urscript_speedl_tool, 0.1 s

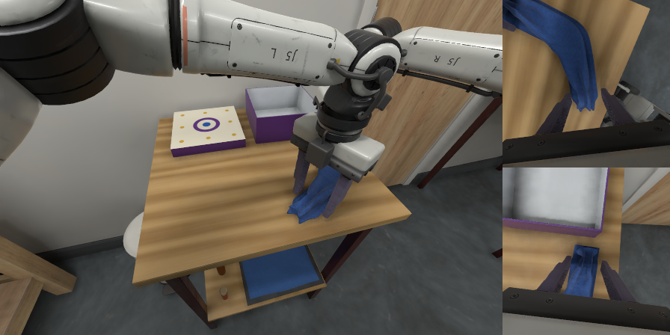R 207 335 452, -3 98 21, 99 0 14, 66. L 129 333 252, 0 100 0, 65 0 -76, 66. Base. Head 0 44. Camera 366, 0 69 72, 100 0 0

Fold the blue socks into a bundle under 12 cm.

speedl(in_tool([-0.040, -0.043, -0.099, -0.08, 0.08, 0.35]), a=5) # right
rq_move(123) # right
speedl(in_tool([-0.087, -0.118, -0.145, 0.07, 0.16, -0.35]), a=5) # left
rq_move(123) # left
set_base([0.000, 0.000, 0.00])
set_head([0.00, 0.00])
